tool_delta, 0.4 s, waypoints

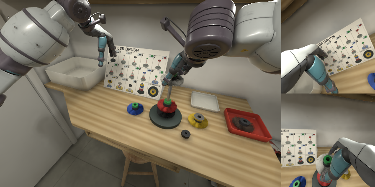R 136 232 418, -30 91 30, 70 -1 71, 58, tips 23 4 154, 22 110 155, 9 56 78. L -174 217 595, 0 100 0, -25 0 -97, 119, tips 22 14 152, 30 -130 154, 6 -130 154. Camera 1256, 0 60 80, 100 0 0

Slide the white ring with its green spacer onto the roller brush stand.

R481500543500500500485t501521500i502481500m500500500 L500500500
